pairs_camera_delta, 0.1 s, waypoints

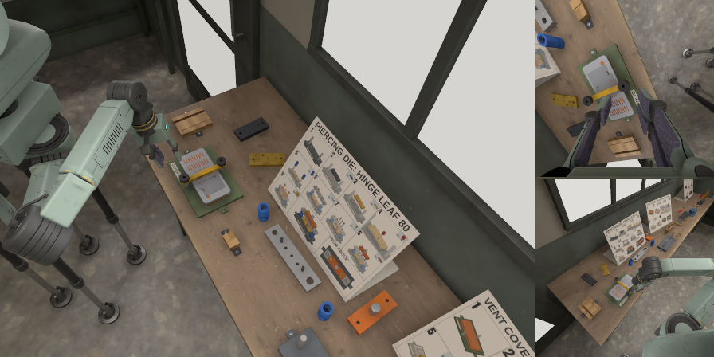R -282 -61 1126, 19 54 82, -98 17 11, 42. Base. Camera 1892, 3 -57 -82

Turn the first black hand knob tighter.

done
